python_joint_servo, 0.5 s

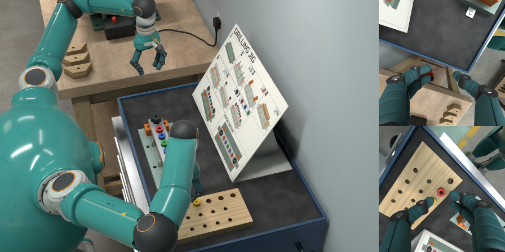R joints 127 93 -86 130 -63 88 113, 354 -246 79, -1 3 -100, -63 77 3, 29, tips 0 -24 146, 12 22 146, -12 22 147. L joints 113 85 -66 110 -68 103 -112, 429 269 124, 0 1 -100, -97 -23 0, 42, tips 0 30 146, 12 -29 146, -12 -29 147. Torso joints 431. Base. Camera 9 -1226 1313, 25 68 -69, 93 -36 -2
right.servo_j([2.221, 1.631, -1.493, 2.270, -1.101, 1.537, 1.980])
right.gripper.move(0.029)
right.move_thumb(0.000, -0.024, 0.146)
right.move_index(0.012, 0.022, 0.146)
right.move_middle(-0.012, 0.022, 0.147)
left.servo_j([1.980, 1.480, -1.144, 1.927, -1.178, 1.800, -1.947])
left.gripper.move(0.042)
left.move_thumb(0.000, 0.030, 0.146)
left.move_index(0.012, -0.029, 0.146)
left.move_middle(-0.012, -0.029, 0.147)
torso.move(0.431)
base.move(0.000, 0.000, 0.000)

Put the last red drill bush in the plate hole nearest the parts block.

right.servo_j([2.177, 1.641, -1.516, 2.301, -1.154, 1.492, 2.059])
right.move_middle(-0.012, 0.022, 0.146)
left.move_index(0.012, -0.029, 0.147)
